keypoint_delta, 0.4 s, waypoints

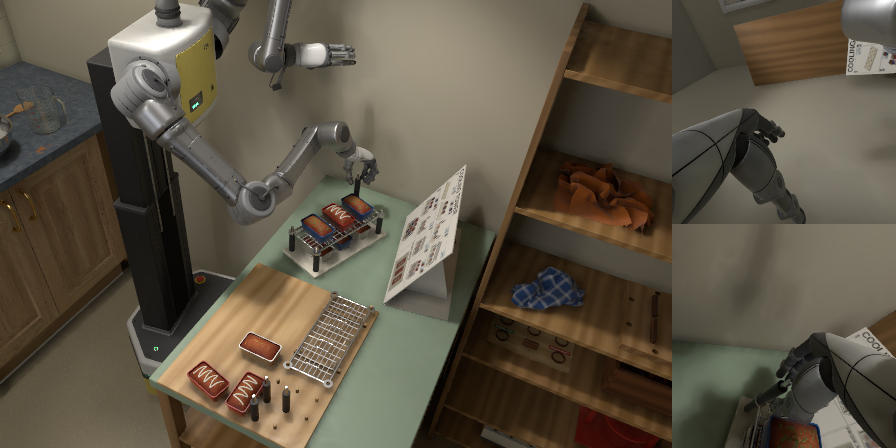R 142 1072 1451, 0 100 0, 89 0 47, 31, tips 15 27 135, 25 73 135, 6 74 136, -11 74 132. L 42 730 1574, 53 37 76, -84 36 42, 104, tips 9 10 133, 25 -112 135, 6 -113 135, -11 -113 131. Camera 1245, 4 66 75, 100 -7 0

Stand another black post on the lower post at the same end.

R496433486496501499506501500t500500500i500501500m500501500r500500500 L500500500500500500500500500
